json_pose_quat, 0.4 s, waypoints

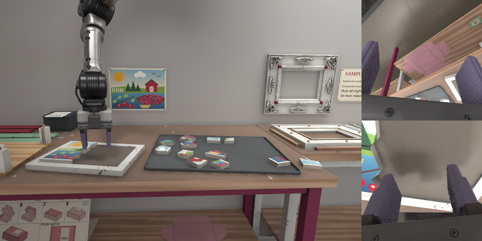R 214 -378 62, 0 0 -100, -87 49 0, 57. L 525 -64 276, 0 0 -100, 0 -100 0, 94. Base. Camera 530 309 292, -68 -70 -21, -71 70 1
{"right": {"position": [0.214, -0.378, 0.062], "rotation": [0.001, -0.506, 0.862, -0.001], "gripper": 0.057}, "left": {"position": [0.525, -0.064, 0.276], "rotation": [0.000, 1.000, 0.000, 0.000], "gripper": 0.094}, "base": [0.000, 0.000, 0.000]}

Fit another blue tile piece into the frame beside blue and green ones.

{"right": {"position": [0.068, -0.320, 0.062], "rotation": [0.001, -0.359, 0.933, 0.000]}}
